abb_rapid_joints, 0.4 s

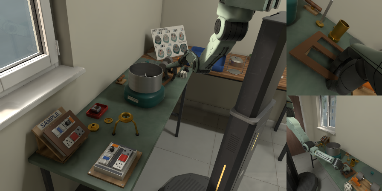R joints 44 36 49 34 -66 -65, 634 -379 846, 1 0 -100, 98 20 1, 19, tips 20 35 149, 31 72 150, 8 73 150, -13 49 80. Torso joints 732. Base. Camera -336 999 1700, 57 -63 -53, -72 -70 5
MoveAbsJ [44.2,36.1,49.0,33.5,-65.8,-64.7], vmax, fine, tool0;
g_MoveTo 18.7;
Set_thumb [19.7,34.7,149.0];
Set_index [30.9,72.3,150.4];
Set_middle [8.0,72.5,150.3];
Set_ring [-13.4,48.6,79.9];
Set_torso [731.7];
Set_base [0.0,0.0,0.0];

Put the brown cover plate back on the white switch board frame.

MoveAbsJ [44.2,35.4,53.0,32.8,-68.5,-62.8], vmax, fine, tool0;
g_MoveTo 0.8;
Set_thumb [22.7,67.0,137.3];
Set_index [28.3,56.5,144.7];
Set_middle [7.1,57.7,143.2];
Set_ring [-13.4,48.7,74.3];
